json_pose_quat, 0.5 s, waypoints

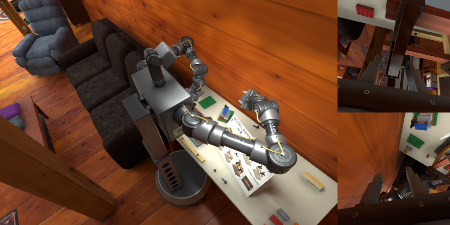R 465 -186 1169, 28 77 -58, -71 -24 -67, 49. L 227 116 989, -67 -4 -74, 6 -100 0, 49. Base. Camera -173 -739 2105, 19 61 -77, 85 -50 -19
{"right": {"position": [0.465, -0.186, 1.169], "rotation": [0.457, -0.786, 0.412, 0.063], "gripper": 0.049}, "left": {"position": [0.227, 0.116, 0.989], "rotation": [0.010, 0.933, 0.031, -0.358], "gripper": 0.049}, "base": [0.000, 0.000, 0.000]}

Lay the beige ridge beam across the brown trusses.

{"left": {"position": [0.256, 0.125, 1.037], "rotation": [0.059, 0.931, 0.016, -0.360]}}
